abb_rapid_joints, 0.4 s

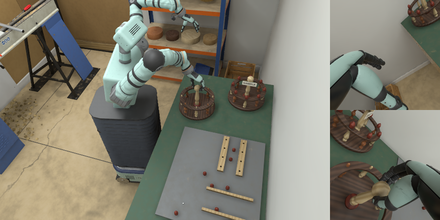R joints 151 40 -121 117 118 -75 140, 457 -54 1045, -2 1 -100, 91 -42 -2, 27, tips 13 21 104, 20 60 105, 5 61 105. L joints 62 127 -30 123 131 -74 52, 401 371 1147, 0 0 -100, -100 0 0, 81, tips 13 10 103, 18 -89 104, 3 -90 105. Torso joints 207. Base. Camera 452 -1070 2014, -12 65 -75, 99 10 -8
T_ROB_R: MoveAbsJ [151.3,40.2,-121.1,116.5,117.8,-74.5,139.7], vmax, fine, tool0;
T_ROB_R: g_MoveTo 27.4;
T_ROB_R: Set_thumb [12.8,20.5,104.1];
T_ROB_R: Set_index [20.3,60.1,105.0];
T_ROB_R: Set_middle [5.5,61.0,104.8];
T_ROB_L: MoveAbsJ [61.7,126.6,-29.7,123.0,131.1,-74.2,52.2], vmax, fine, tool0;
T_ROB_L: g_MoveTo 80.6;
T_ROB_L: Set_thumb [12.7,10.3,103.3];
T_ROB_L: Set_index [17.8,-89.1,104.2];
T_ROB_L: Set_middle [3.4,-89.6,105.2];
Set_torso [206.9];
Set_base [0.0,0.0,0.0];

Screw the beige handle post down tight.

T_ROB_R: MoveAbsJ [155.3,29.4,-126.7,106.9,138.4,-82.4,154.2], vmax, fine, tool0;
T_ROB_R: g_MoveTo 27.8;
T_ROB_R: Set_thumb [13.1,19.9,103.6];
T_ROB_R: Set_index [20.4,61.2,105.2];
T_ROB_R: Set_middle [5.6,62.2,105.0];
T_ROB_L: MoveAbsJ [61.7,126.7,-29.6,123.1,131.1,-74.2,52.3], vmax, fine, tool0;
